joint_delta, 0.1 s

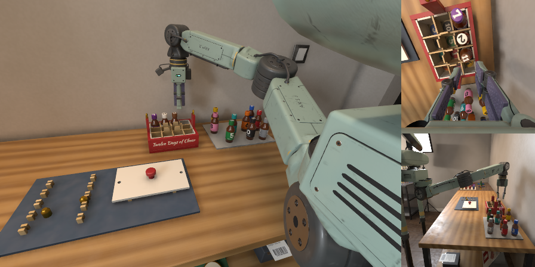R joints 22 108 -86 61 -76 102 -39, 842 113 149, 0 0 -100, 98 -18 0, 30. Torso joints 618. Base. Camera 131 222 418, 83 -24 -50, -26 -97 3

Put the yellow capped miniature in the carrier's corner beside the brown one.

R520497508501494504388500 B500500500
